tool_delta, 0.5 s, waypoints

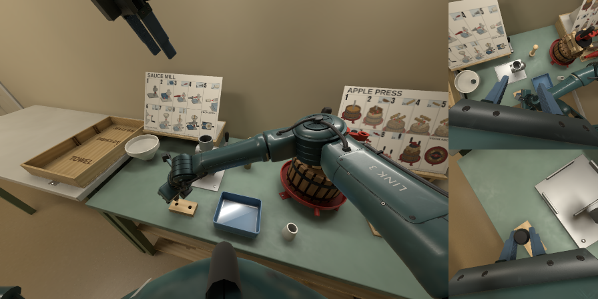R -177 458 312, -38 88 27, 58 0 81, 24. L -137 39 388, 35 87 35, 70 0 -71, 60. Base. Head 0 40. Camera 561, 0 64 77, 100 0 0

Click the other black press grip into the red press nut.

R442564337491500516476 L500500500 B500500500 E499500
